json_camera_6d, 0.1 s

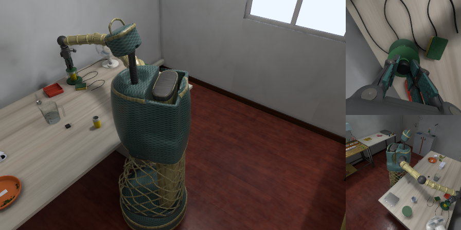R -914 -442 2328, 1 75 66, 20 64 -74, 29. Base. Camera 1350, 0 -76 -65
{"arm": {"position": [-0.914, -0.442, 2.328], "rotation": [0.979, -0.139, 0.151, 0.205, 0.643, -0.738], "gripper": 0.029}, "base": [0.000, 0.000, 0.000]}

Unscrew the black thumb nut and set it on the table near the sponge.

{"arm": {"position": [-0.914, -0.444, 2.326], "rotation": [0.850, -0.349, 0.395, 0.527, 0.557, -0.642], "gripper": 0.000}, "base": [0.000, 0.000, 0.000]}
